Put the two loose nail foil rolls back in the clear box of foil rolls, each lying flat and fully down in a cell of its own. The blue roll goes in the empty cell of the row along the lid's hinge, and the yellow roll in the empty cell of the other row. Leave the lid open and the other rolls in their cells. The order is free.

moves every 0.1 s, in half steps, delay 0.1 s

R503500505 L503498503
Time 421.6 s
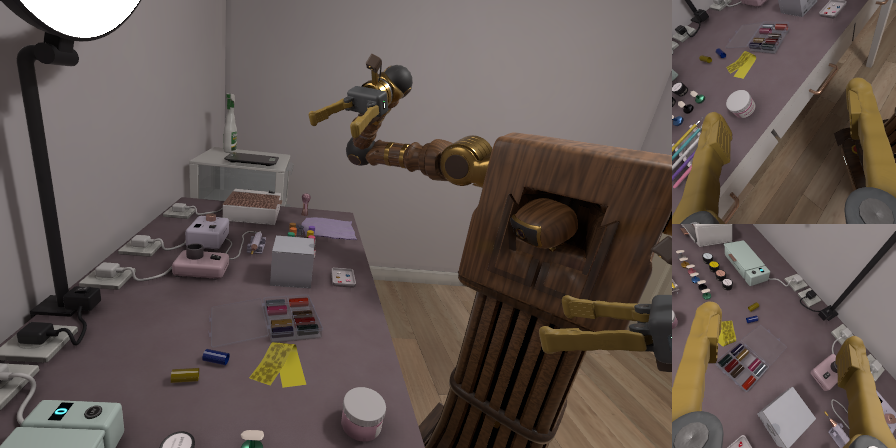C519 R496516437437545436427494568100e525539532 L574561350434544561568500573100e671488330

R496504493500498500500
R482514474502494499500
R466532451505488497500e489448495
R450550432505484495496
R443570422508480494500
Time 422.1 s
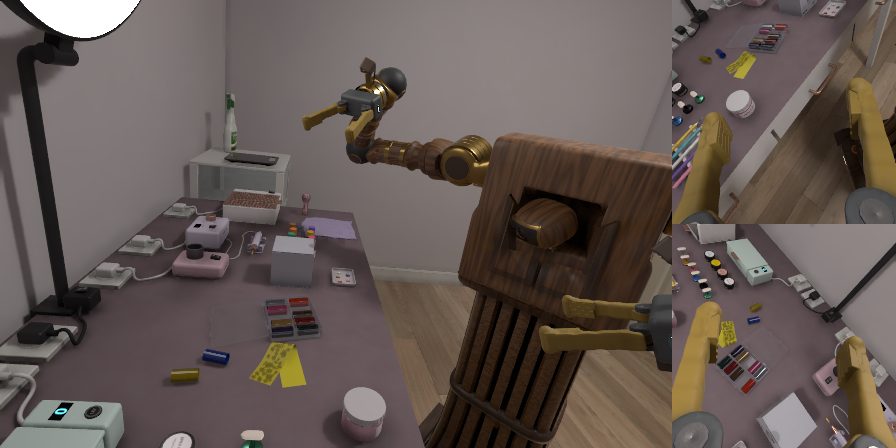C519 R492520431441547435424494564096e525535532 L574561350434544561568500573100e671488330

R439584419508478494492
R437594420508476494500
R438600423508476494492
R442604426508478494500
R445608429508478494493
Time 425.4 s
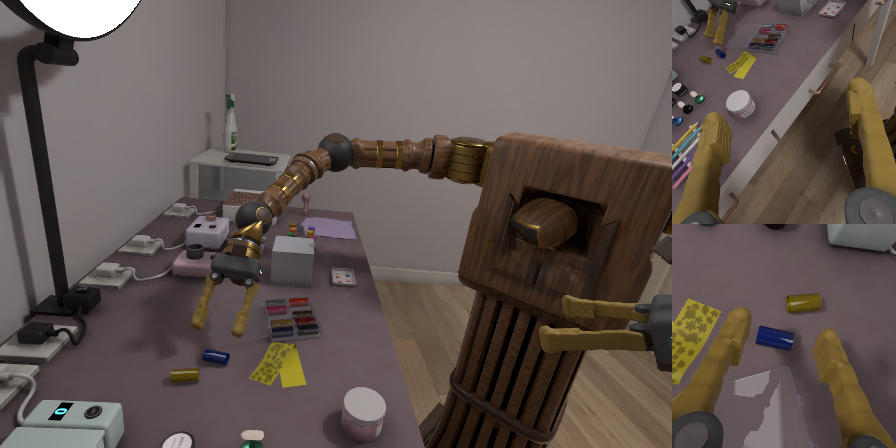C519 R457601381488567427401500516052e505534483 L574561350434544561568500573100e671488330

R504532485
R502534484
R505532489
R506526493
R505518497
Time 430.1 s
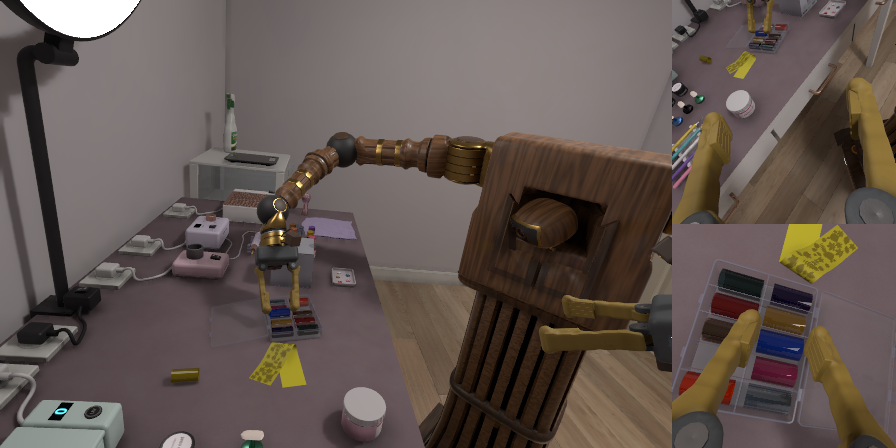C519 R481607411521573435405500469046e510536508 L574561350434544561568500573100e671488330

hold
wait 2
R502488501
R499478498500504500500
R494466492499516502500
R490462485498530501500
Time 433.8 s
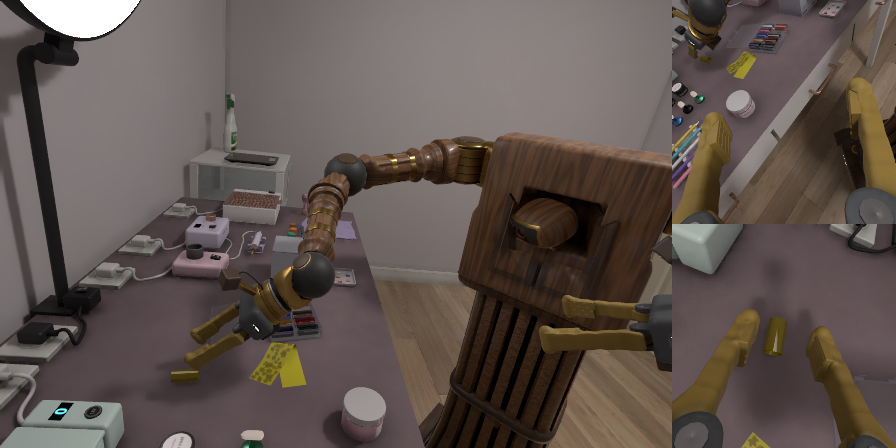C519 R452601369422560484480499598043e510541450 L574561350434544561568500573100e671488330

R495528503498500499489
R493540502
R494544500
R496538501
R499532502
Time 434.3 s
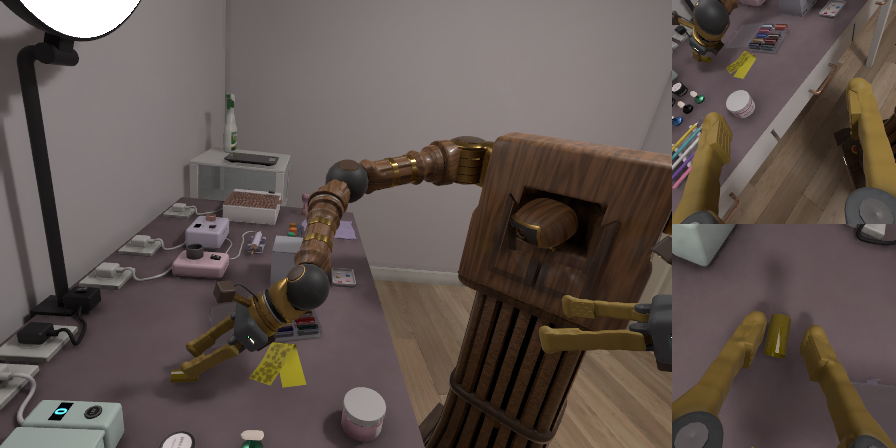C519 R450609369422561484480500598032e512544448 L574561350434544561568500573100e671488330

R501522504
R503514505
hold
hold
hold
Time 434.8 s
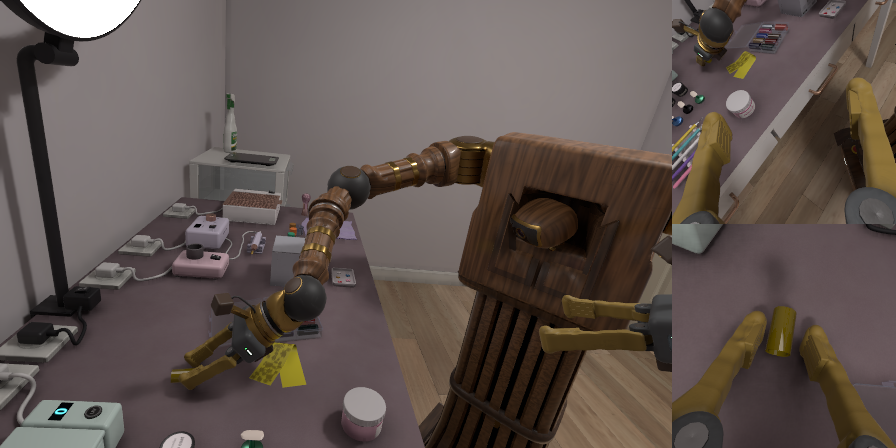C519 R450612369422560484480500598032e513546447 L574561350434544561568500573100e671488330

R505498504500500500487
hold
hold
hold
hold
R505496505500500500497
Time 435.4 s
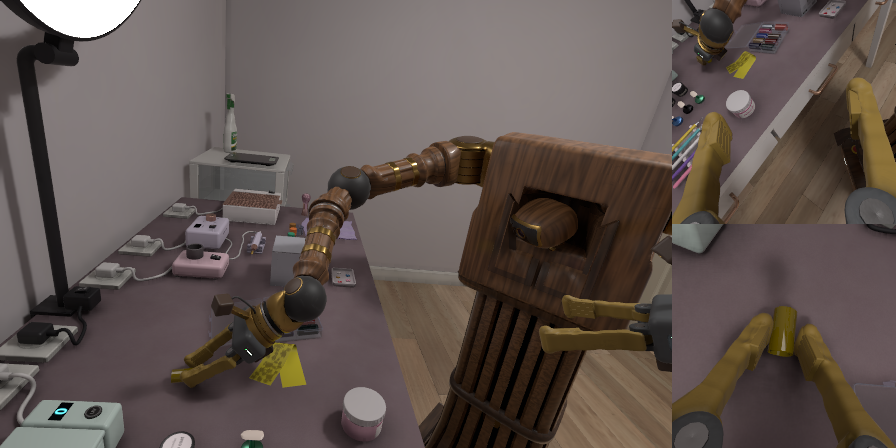C519 R450612368422560484480500598021e513546447 L574561350434544561568500573100e671488330

hold
hold
hold
R509476513
R515456521501500498500
R532438544502500492500
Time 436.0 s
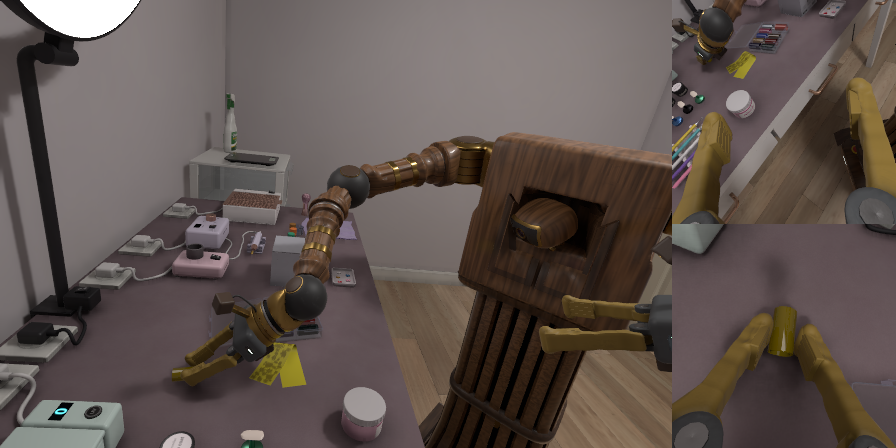C519 R451609369422560484480501598021e512545449 L574561350434544561568500573100e671488330

R550436568503498488500
R565442588504498485500
R576454602505496483500
R582466610505498481500
R585476615505498481500
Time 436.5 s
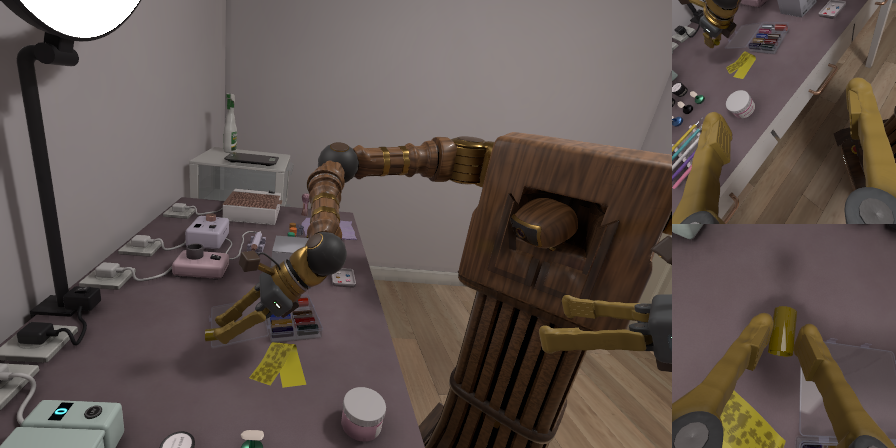C519 R462599385428568483478501597021e505536468 L574561350434544562569500573100e671488330

R586486617507498481500
R586492617507498481500e498498589
R586502617507498481500
R585508615505498481500
R580516609505498481500
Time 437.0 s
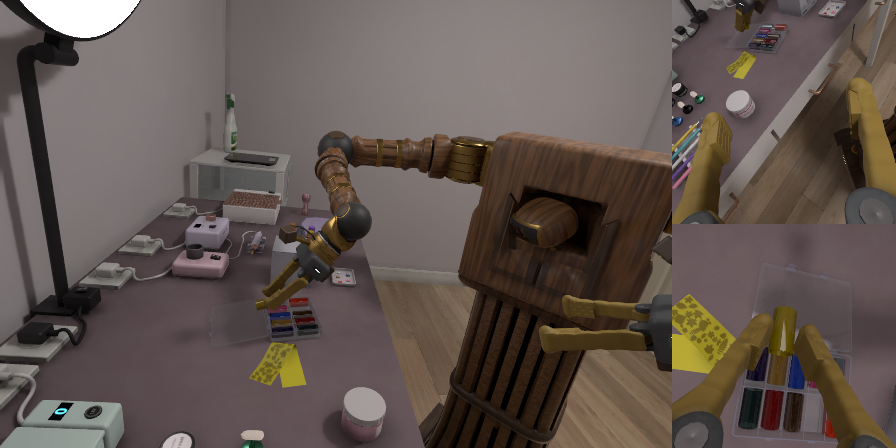C519 R479597407437576484476500597021e505533490 L574561350435544562569500573100e671488329

R574522599505498483500
R559528579506498485500
R546528560505498489500
R527522537
hold
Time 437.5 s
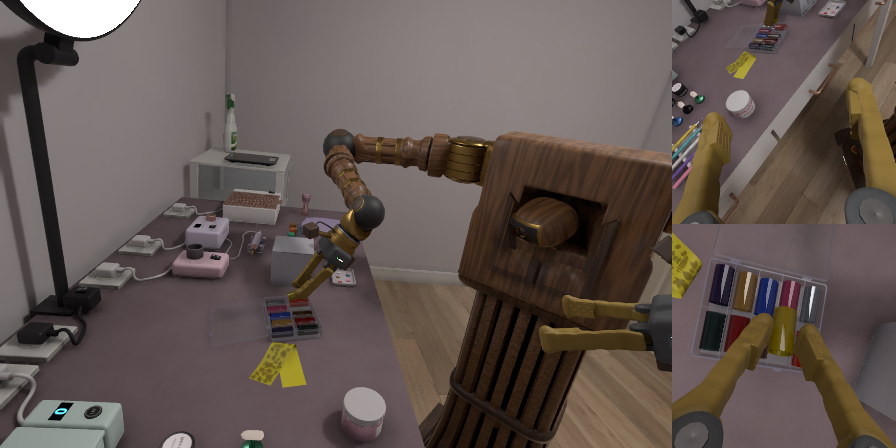C519 R490602422445582486474500597021e508534503 L574561350434544561569500573100e671488329

R506504508501500498500
hold
hold
hold
R503506503
R505514505501500498500
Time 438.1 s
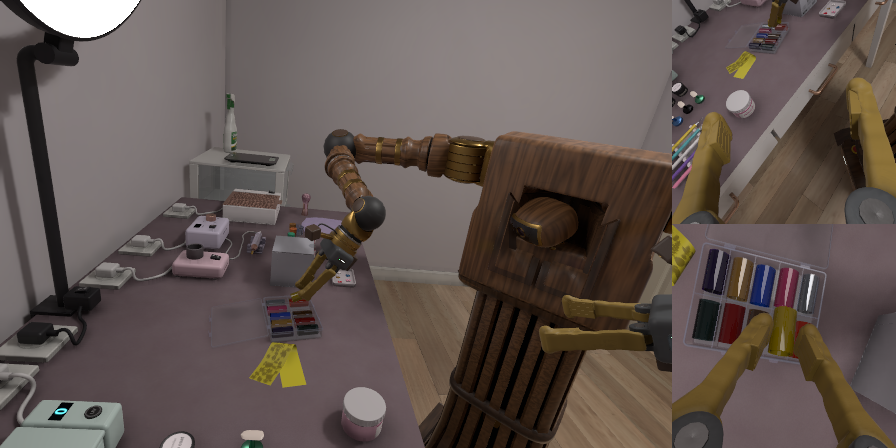C519 R491602422446583486474500597021e508534503 L574561350434544561568500573100e671488329

R505520505
R505522504
R503520503
R503518503
R501512502
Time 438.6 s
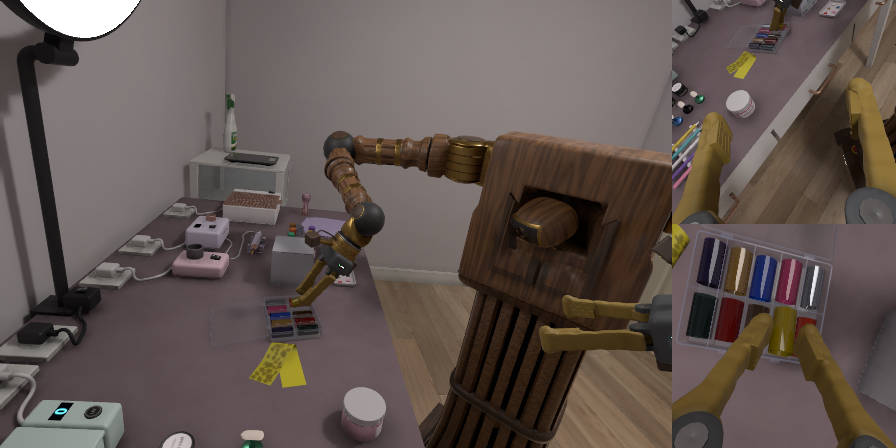C519 R491607423446583486474500597021e508535503 L574561350434544561568500573100e671488329

R501508502500500500506
hold
hold
hold
hold
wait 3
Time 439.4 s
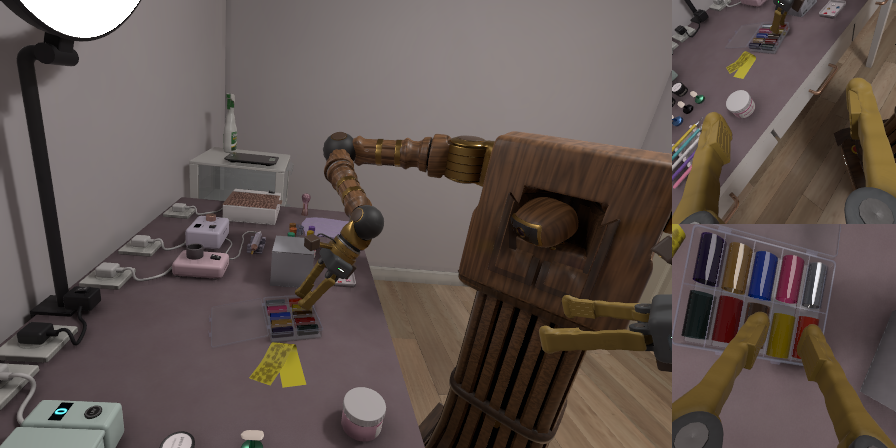C519 R491608423447583486474500597027e508535502 L574561350434544561568500573100e671488329

R503500503
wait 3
R503480503
R507458504500500500523
R517426507
R530404510500500500540
R546392515500500500537
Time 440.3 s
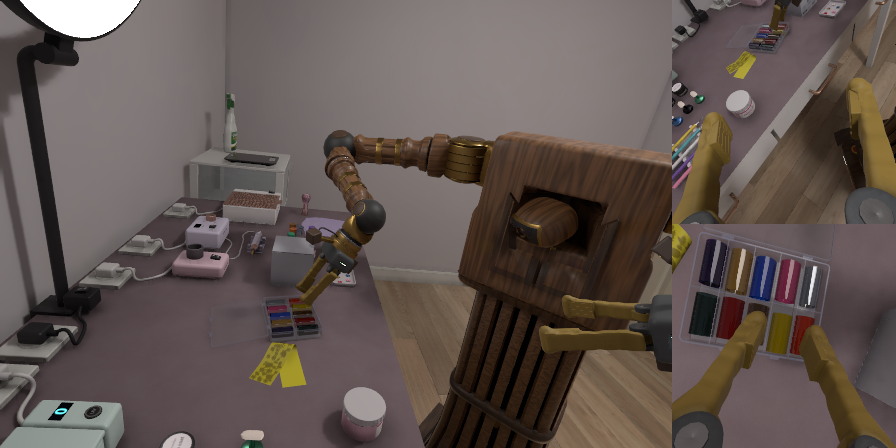C519 R492601423447583486474500597048e509533505 L574561350434544561569500573100e671488329

R555392517500500500532
R555406517e497480489
R548424515
R532452511
hold
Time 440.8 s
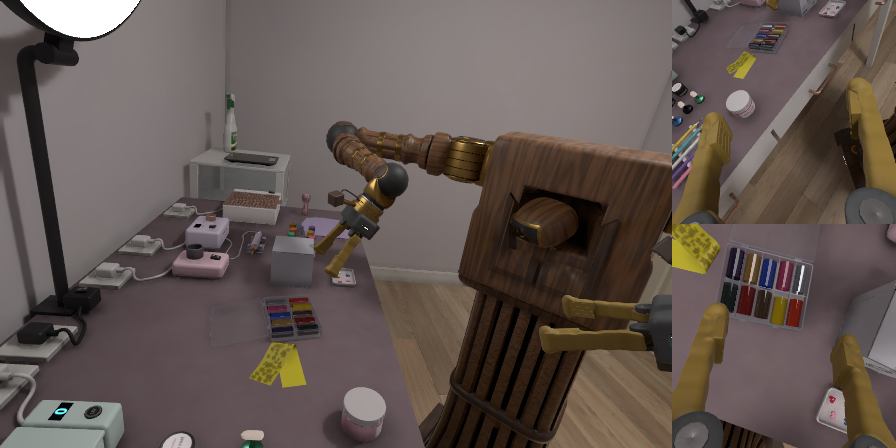C519 R502582426447583485474500597090e509528507 L574561350434544561569500573100e671488329

hold
hold
hold
hold
hold
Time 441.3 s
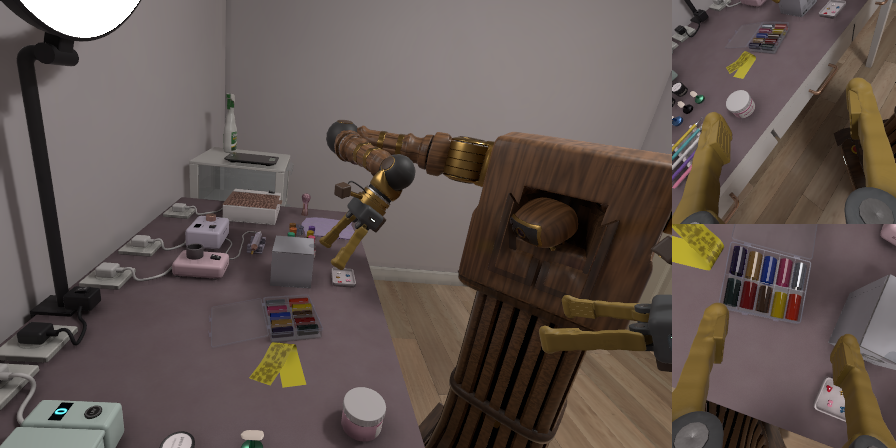C519 R503580426447583486474500597090e509528507 L574561350434544561568500573100e671488329

hold
hold
hold
hold
hold
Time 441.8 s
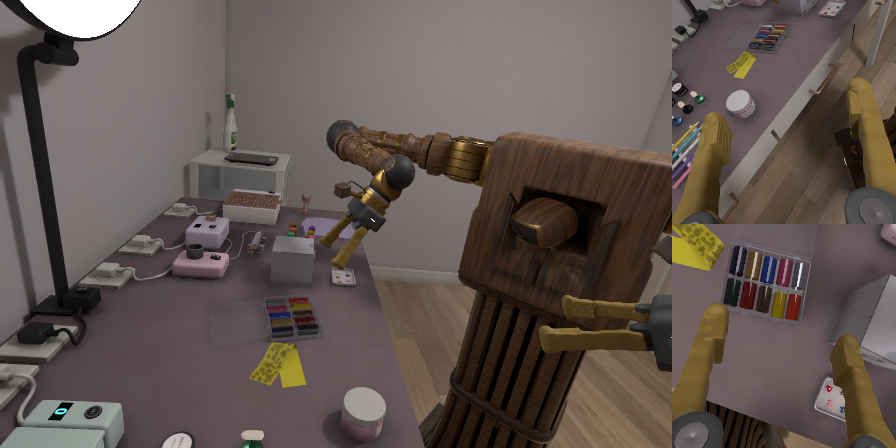C519 R503580426447583486474500597090e509528507 L574561350434544561568500573100e671488329

done
